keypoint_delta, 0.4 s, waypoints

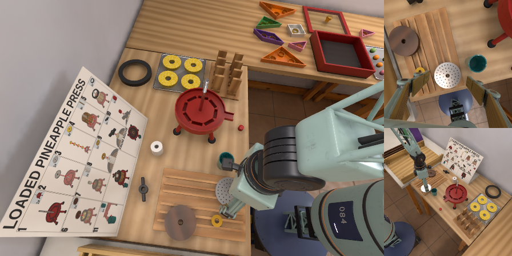R 184 615 88, 0 100 0, 49 0 87, 122. Base. Camera 680, 7 89 44, 100 -8 0

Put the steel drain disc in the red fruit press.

R499526498501500501501499501 B500500500
